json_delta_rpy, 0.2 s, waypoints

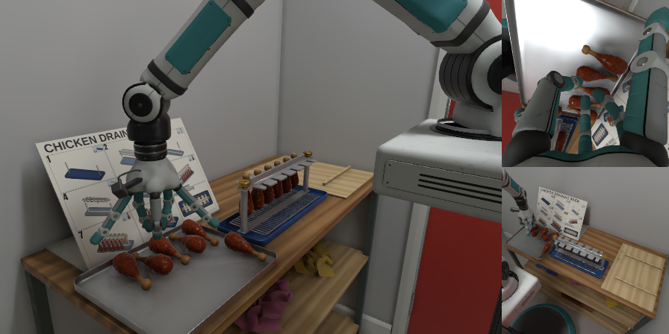R 537 347 897, 0 0 -100, 82 -57 0, 24, tips 0 -20 146, 109 -35 133, 12 16 146, -11 16 146, -111 -36 131. Base. Camera 0 747 1234, 57 -76 -30, -79 -61 2

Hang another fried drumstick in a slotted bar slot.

{"arm": {"position": {"x": -1.7, "y": 18.3, "z": -5.3}, "rotation": {"roll": -0.1, "pitch": 0.0, "yaw": -20.5}, "grip": 0.16, "index": {"index_x": 2.6, "index_y": -1.1, "index_z": -2.5}, "middle": {"middle_x": 0.0, "middle_y": -0.2, "middle_z": 0.0}, "ring": {"ring_x": 0.0, "ring_y": 0.2, "ring_z": 0.0}, "little": {"little_x": -1.9, "little_y": -0.5, "little_z": -2.0}}, "base": {"forward": 0.1, "left": -0.2, "turn_left": 0.0}}
